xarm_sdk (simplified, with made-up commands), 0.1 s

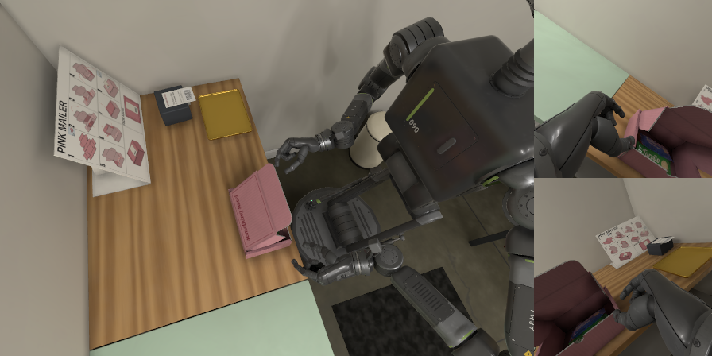R 357 -132 920, 72 54 -44, 65 -75 14, 11, tips 15 28 124, 15 65 125, 6 43 74, -10 40 66, -22 39 59. L 393 148 922, 55 -73 -40, -79 -61 3, 25, tips 15 -19 124, 15 -75 126, 6 -43 74, -10 -40 66, -21 -39 60. Base. Camera 561 227 1665, -17 -40 -90, -96 29 6
right.set_servo_cartesian([356.7, -131.5, 920.2, 162.1, -62.2, 56.9])
right.set_gripper_position(100)
right.move_thumb(14.5, 27.9, 124.4)
right.move_index(15.3, 65.1, 124.6)
right.move_middle(5.9, 43.2, 74.0)
right.move_ring(-9.9, 40.3, 66.0)
right.move_little(-21.7, 38.7, 59.2)
left.set_servo_cartesian([392.7, 148.5, 921.9, 176.2, -66.3, -48.7])
left.set_gripper_position(219)
left.move_thumb(15.1, -19.3, 124.1)
left.move_index(15.3, -75.0, 125.6)
left.move_middle(5.8, -43.2, 74.0)
left.move_ring(-10.0, -40.0, 66.0)
left.move_little(-21.2, -39.0, 59.6)
base.move(0.0, 0.0, 0.0)

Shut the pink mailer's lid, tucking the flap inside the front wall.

right.set_servo_cartesian([347.2, -110.5, 930.9, 152.0, -57.3, 69.6])
right.set_gripper_position(103)
right.move_thumb(14.7, 27.6, 124.4)
right.move_index(15.0, 65.5, 124.5)
right.move_middle(6.2, 43.2, 73.7)
right.move_ring(-9.9, 40.3, 66.2)
right.move_little(-21.5, 38.7, 59.2)
left.set_servo_cartesian([422.9, 160.3, 925.5, 174.4, -63.5, -60.2])
left.set_gripper_position(356)
left.move_thumb(15.1, -9.5, 124.0)
left.move_index(15.2, -83.9, 125.5)
left.move_middle(5.7, -43.2, 74.1)
left.move_ring(-10.1, -40.0, 66.0)
left.move_little(-20.9, -39.0, 59.7)
